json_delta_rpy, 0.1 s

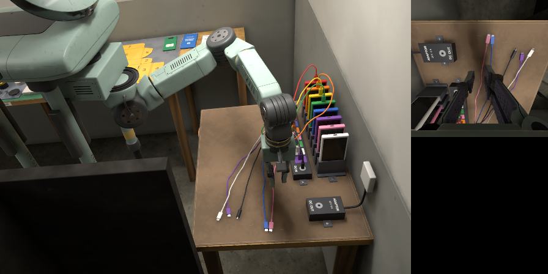R 702 -163 901, -1 3 -100, -99 -13 0, 21. Base. Camera 720 -829 1665, -22 72 -66, 97 17 -15

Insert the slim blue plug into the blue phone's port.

{"arm": {"position": {"x": -8.4, "y": -9.0, "z": -15.8}, "rotation": {"roll": -0.2, "pitch": -0.1, "yaw": 0.0}}}
